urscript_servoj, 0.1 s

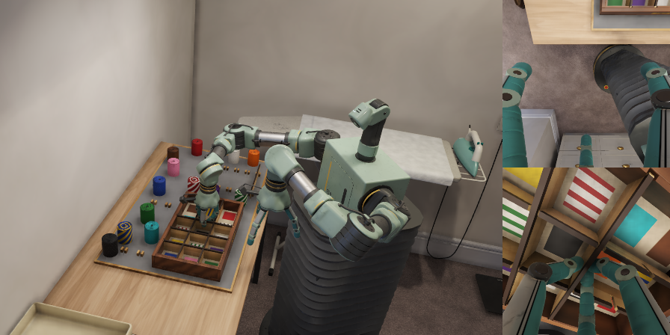R joints 78 40 -81 101 -136 113 -38, 507 -206 862, 2 0 -100, -49 -87 -1, 3, tips 0 -12 146, 6 5 146, -6 5 145. L joints 117 37 -86 107 -109 129 -63, 422 165 1126, 0 0 -100, 0 -100 0, 142, tips 0 82 147, 71 -41 147, -71 -41 147. Torso joints 322. Base. Camera 900 1118 2014, -32 -78 -54, -94 32 10
servoj([1.3667, 0.7049, -1.4162, 1.7604, -2.3804, 1.9663, -0.6587]) # right
rq_move(250) # right
set_thumb([0.000, -0.012, 0.146]) # right
set_index([0.006, 0.005, 0.146]) # right
set_middle([-0.006, 0.005, 0.145]) # right
servoj([2.0459, 0.6471, -1.4987, 1.8619, -1.9109, 2.2527, -1.0976]) # left
rq_move(0) # left
set_thumb([0.000, 0.082, 0.147]) # left
set_index([0.071, -0.041, 0.147]) # left
set_middle([-0.071, -0.041, 0.147]) # left
set_torso([0.322])
set_base([0.000, 0.000, 0.0000])

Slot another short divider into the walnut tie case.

servoj([1.3820, 0.7066, -1.4171, 1.7638, -2.3726, 1.9785, -0.6638]) # right
rq_move(239) # right
set_thumb([0.000, -0.015, 0.146]) # right
set_index([0.010, 0.006, 0.146]) # right
set_middle([-0.010, 0.006, 0.145]) # right
set_base([0.000, 0.000, -0.0001])
